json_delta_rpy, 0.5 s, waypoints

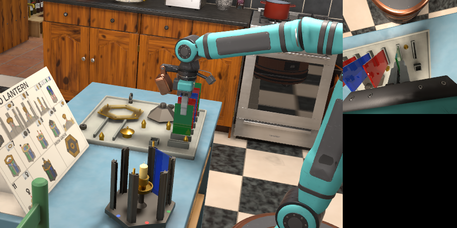R 418 -290 122, 0 0 -100, 36 93 0, 4. Camera 789 1118 731, -21 -89 -39, -98 19 8

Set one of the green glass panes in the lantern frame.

{"arm": {"position": {"x": 14.1, "y": 21.1, "z": 80.4}, "rotation": {"roll": 0.1, "pitch": 0.0, "yaw": 4.7}, "grip": 0.00}}
